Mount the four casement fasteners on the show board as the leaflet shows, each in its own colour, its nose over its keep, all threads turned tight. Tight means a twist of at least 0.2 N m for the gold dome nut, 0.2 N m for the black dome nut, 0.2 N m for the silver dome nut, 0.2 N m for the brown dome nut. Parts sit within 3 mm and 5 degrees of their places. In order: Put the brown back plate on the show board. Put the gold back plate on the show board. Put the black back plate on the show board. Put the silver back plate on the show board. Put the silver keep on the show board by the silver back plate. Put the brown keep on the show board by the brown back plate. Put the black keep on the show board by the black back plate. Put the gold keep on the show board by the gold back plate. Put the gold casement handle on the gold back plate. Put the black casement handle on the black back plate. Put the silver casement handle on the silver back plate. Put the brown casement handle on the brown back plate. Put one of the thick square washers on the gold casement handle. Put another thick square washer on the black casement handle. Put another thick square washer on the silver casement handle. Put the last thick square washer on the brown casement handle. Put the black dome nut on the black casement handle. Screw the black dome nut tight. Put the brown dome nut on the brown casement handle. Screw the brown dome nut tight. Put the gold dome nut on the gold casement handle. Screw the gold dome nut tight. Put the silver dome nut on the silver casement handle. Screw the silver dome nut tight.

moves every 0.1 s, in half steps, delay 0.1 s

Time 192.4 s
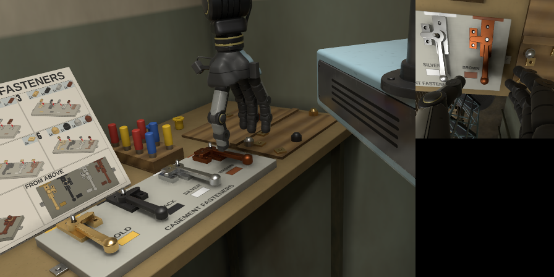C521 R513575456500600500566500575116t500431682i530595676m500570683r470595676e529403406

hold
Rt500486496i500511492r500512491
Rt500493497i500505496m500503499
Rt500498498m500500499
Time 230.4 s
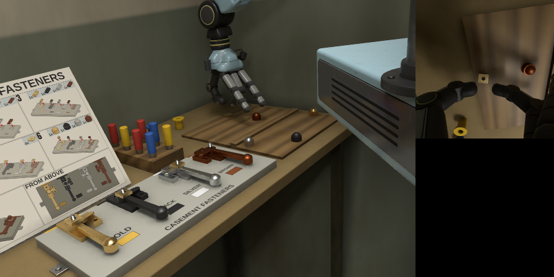C521 R512589553502600496561495421025t500474658i530624657m500523660r470623659e581466482

R498500500502500500500
R498500498
hold
hold
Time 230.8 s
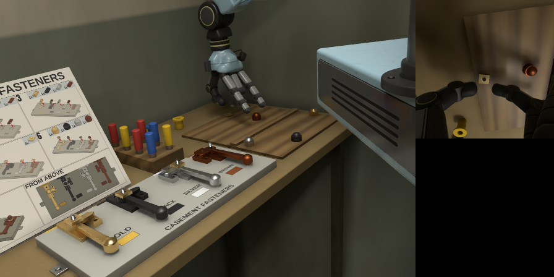C521 R512589553502600497561496421025t500474658i530624657m500523660r470623659e581466482

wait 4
R500514500500502500500
R498526500500504500500
R498534500
R500530500
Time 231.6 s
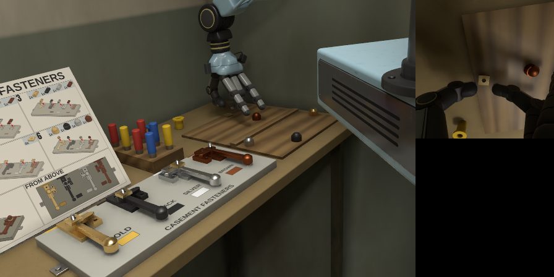C521 R511592553502600497560496420025t500474658i530624657m500523660r470623659e580468482

R502524498
R502516500
R500508500
R500502500
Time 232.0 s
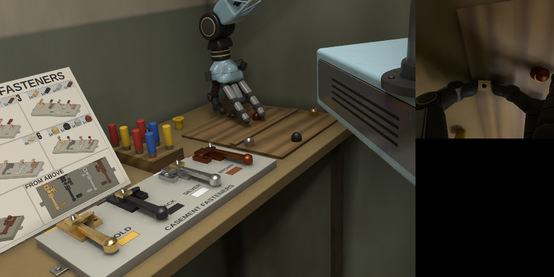C521 R512597553502600497560496420025t500474658i530624657m500523660r470623659e579471483

hold
Rt500502500m500498500r500502498
Rt500505500m500495500
Rm500495500
Rt500504500m500495500
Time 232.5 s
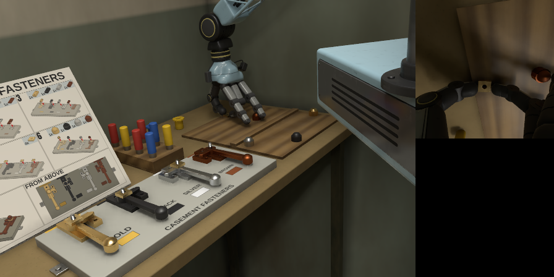C521 R512597553502600497560496420020t500477658i530624657m500520660r470622659e579471483

Rt500499500m500499499
Rt500501498i500498502m500495497r500501499
Ri500494505r500499501
R500498500t500503498m500495498r500497502
R500496500t500502499i500495504r500497502
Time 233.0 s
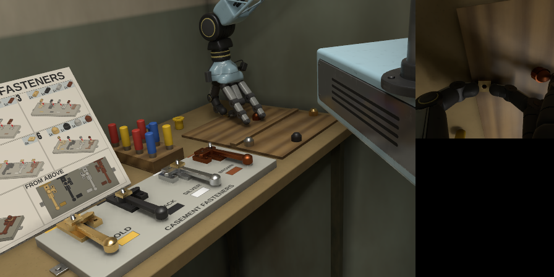C521 R512597553502600497560496420017t500478657i530621660m500518659r470620661e579471483

R500494500t500503499i500494505r500497502
R500492500t500504499i500492506m500495498r500493505
R500486500m500494498r500492506
R500480500t500505498i500495504m500493497r500492505
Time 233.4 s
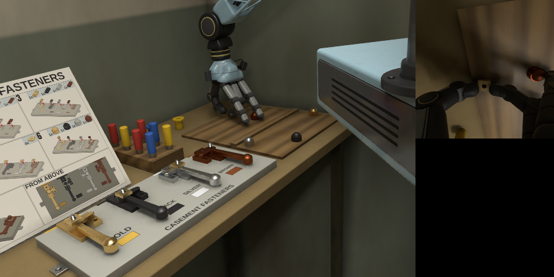C521 R512596553502600497560496420016t500478658i530614666m500518660r470614665e579470483

R502476500t500506497i500494504m500491496r500492505
R502476500r500492505
R500482500i500497502m500490496r500492505
R500488500i500496502r500493504
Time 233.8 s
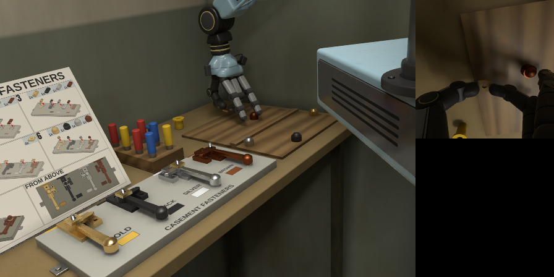C521 R512591553502600497560496420016t500478658i530607671m500518660r470604672e580467482

hold
hold
Rt500507497i500495502r500497501
hold
R500496498i500495503r500497501
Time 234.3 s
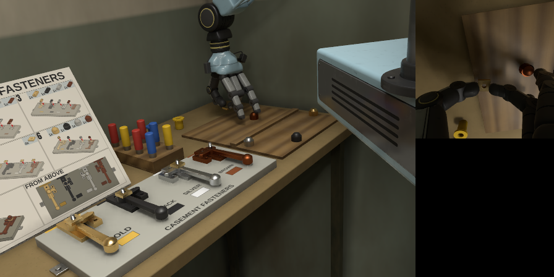C521 R512590553502600497560496420016t500478658i530600674m500518661r470597675e580466482

R497480488500498500500i500494503m500490495r500498501
R494460472500496500500
R490454439502494500500i500498501
R484462407502494500500i500499500
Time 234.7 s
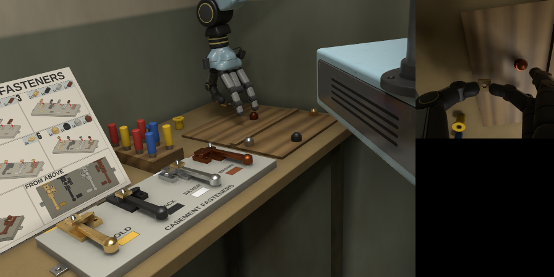C521 R511584547502600498562497421016t500478658i530595676m500518661r470595676e582458480

R477478378500492500500
R474488364498492500500
R475496358498490500500
R475498356500490500500
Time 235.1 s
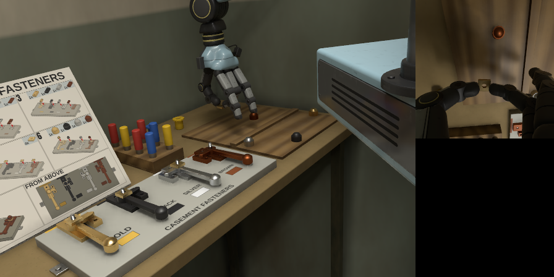C521 R506581521502600499566497425016t500478658i530594676m500518661r470595676e582442473

R475498356500492500500
R475498358498492500500
R474500364498492500500
R478502374498492500500
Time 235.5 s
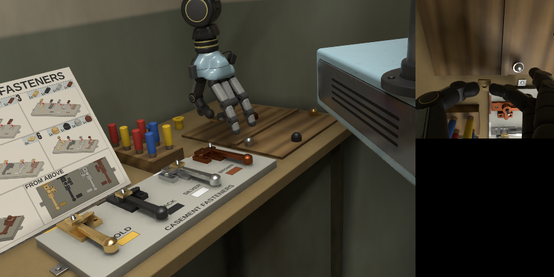C521 R501581493502600500570498429016t500478658i530594676m500518661r470595676e576430465

R481502391498492500500
R484504409498494500500
R488506435500496500500
R491508453498496500500
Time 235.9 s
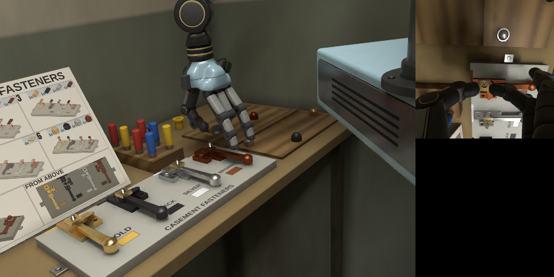C521 R498582474502600500573498432016t500478658i530595676m500518661r470595676e569424459

R495506476
R500504492
R500502500500500500500
hold
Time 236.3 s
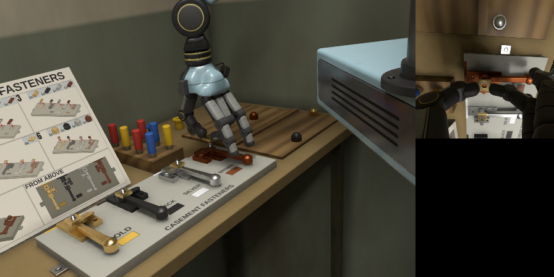C521 R497583470502600499574498433016t500478658i530595676m500518661r470595676e568424459

hold
hold
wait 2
R502502500500498500500
R502504500500496502500
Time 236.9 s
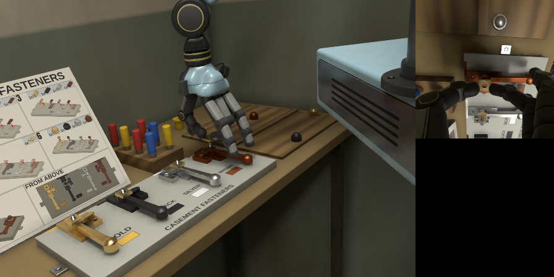C521 R497583470502600499574498433016t500478658i530595676m500518661r470595676e567424459

R502508498498494502500
R500510498
R500512500
R498512500
